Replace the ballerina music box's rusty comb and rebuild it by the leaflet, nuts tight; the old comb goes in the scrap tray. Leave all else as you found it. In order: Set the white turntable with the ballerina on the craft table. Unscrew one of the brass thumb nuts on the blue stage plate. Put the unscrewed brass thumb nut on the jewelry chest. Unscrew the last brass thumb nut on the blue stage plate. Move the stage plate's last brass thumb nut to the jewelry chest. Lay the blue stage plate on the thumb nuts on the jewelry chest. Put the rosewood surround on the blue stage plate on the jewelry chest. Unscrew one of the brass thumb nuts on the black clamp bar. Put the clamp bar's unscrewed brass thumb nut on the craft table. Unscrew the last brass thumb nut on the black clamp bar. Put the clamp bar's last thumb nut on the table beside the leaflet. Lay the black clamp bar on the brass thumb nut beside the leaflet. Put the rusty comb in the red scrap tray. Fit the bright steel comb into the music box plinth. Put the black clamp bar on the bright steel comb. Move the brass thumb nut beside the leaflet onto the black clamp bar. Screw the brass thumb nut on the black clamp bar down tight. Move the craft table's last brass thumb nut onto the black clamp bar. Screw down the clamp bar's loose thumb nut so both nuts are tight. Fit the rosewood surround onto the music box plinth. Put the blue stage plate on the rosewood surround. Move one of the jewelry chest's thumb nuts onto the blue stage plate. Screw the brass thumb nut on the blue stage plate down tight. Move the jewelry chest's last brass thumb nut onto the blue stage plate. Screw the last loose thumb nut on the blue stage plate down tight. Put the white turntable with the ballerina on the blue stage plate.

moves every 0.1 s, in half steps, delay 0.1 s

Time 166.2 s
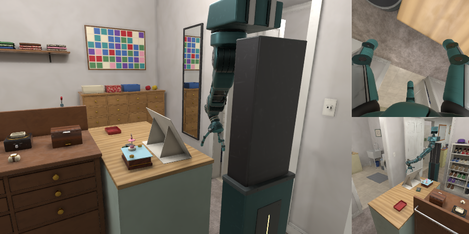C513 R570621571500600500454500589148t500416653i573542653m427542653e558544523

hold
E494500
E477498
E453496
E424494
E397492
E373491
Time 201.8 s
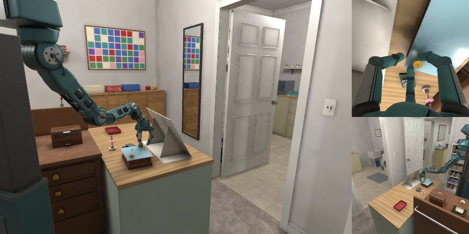C513 R454616558499600500404499472034t500475653i522513652m478513652e407558494

R457502459
R468500489
R482498531
R488502553
R481502561
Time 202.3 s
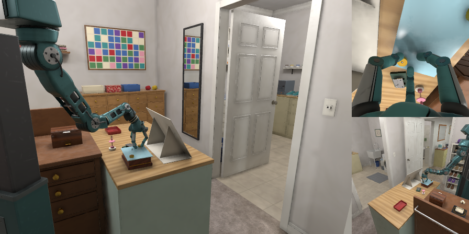C513 R446616554501600500404500472035t500473653i521512652m478513652e402562490

R482504540
hold
hold
hold
hold
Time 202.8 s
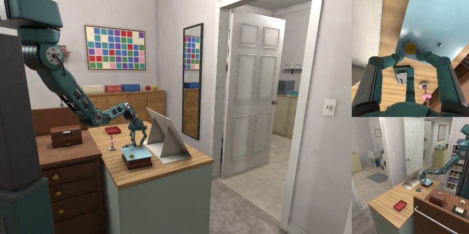C513 R443616562500600500404500472033t500475653i521512652m478513652e403558496

hold
R500502504
R500502504
hold
hold
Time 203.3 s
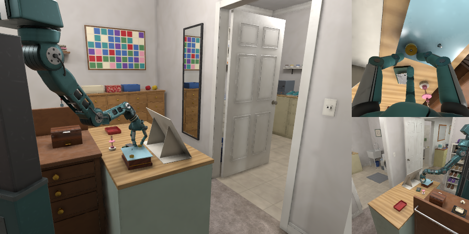C513 R444617563500600500404500471033t500475653i521512652m478513652e403558496

R525500492
R546500488
R555500488
R555498488
R521500480i494497498
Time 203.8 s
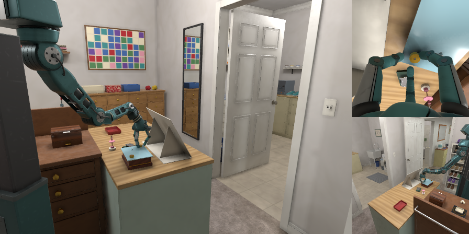C513 R451616560500600499404499472037t500475653i527515654m478513652e406557496

R481502467
R462500459i499500500
R457500459
R468500489
R482500531
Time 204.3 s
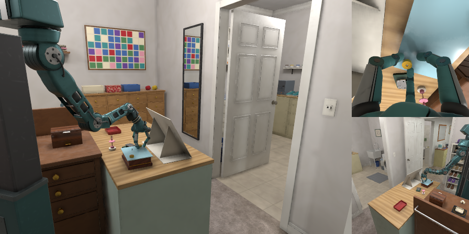C513 R448616553500600500404500472035t500475653i522512652m476514653e403563488

R487502554
R485502559t500502499
R507502532
R534498501
R553496485
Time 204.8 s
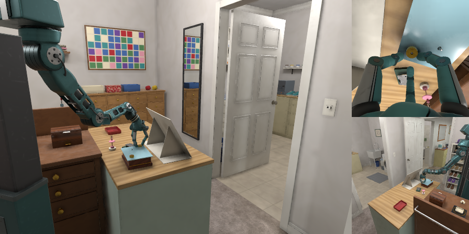C513 R446617562500600499404499472034t500475652i522513653m478513652e404558496

R558496482
R528498479i495497498
R485504470
R461502462i499500500
R454502458
